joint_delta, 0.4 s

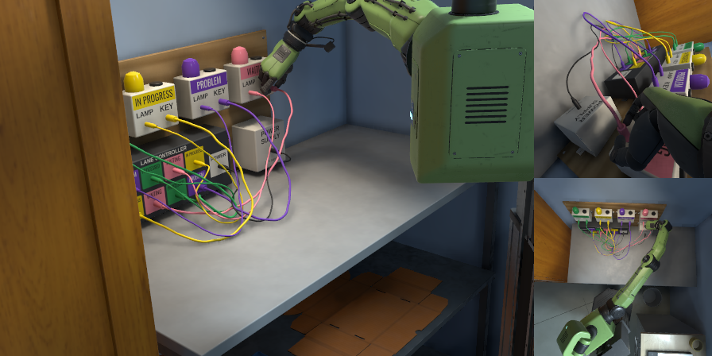R joints -51 107 33 61 39, 420 -751 1044, 34 -51 -79, 57 78 -26, 10, tips 20 29 107, 18 64 108, 6 45 62, -9 43 55. Torso joints 704. Base. Camera 252 972 1455, 10 -93 -36, -99 -9 -6

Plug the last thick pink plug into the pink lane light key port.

R553460515528502499t499501500i500500500m500500507r499498508 B500500499
